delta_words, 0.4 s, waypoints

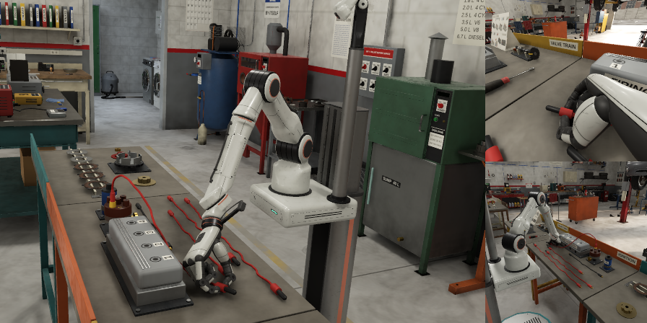R -14 738 1278, 44 80 -40, -67 0 -74, 5, tips 24 46 154, 25 82 157, 9 61 92, -14 58 82, -30 58 75. Base. Camera 1622, 2 26 96, 100 -6 0

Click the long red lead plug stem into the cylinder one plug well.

R left 22 up 57 cw 3 tipleft 10 close 5t501511496i502489494m500503497r500502497l500501498 B500500500
